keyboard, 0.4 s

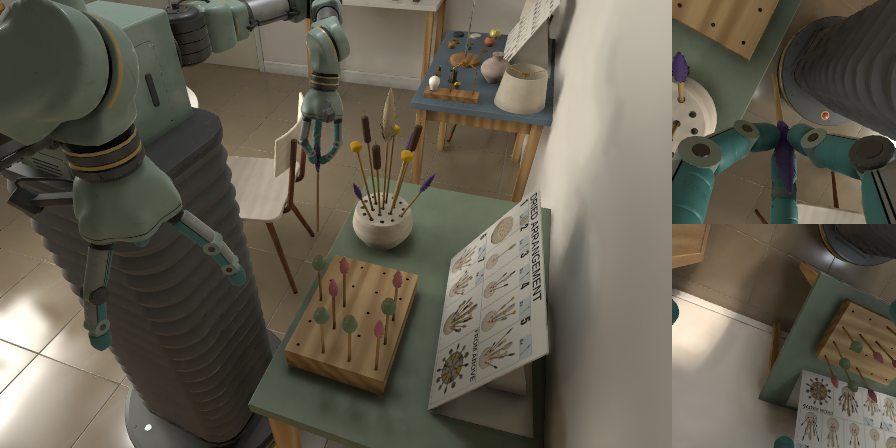R -203 364 331, 0 100 0, 45 0 89, 142, tips 0 -82 147, 71 41 147, -71 41 147. L -61 562 869, -14 95 -26, -75 -27 -60, 8, tips 0 12 146, 10 -6 146, -10 -6 146. Base. Camera 862, -2 66 75, 100 4 0

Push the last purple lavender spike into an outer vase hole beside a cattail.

L> d29 f2 w84 k3 q11 l6 x8
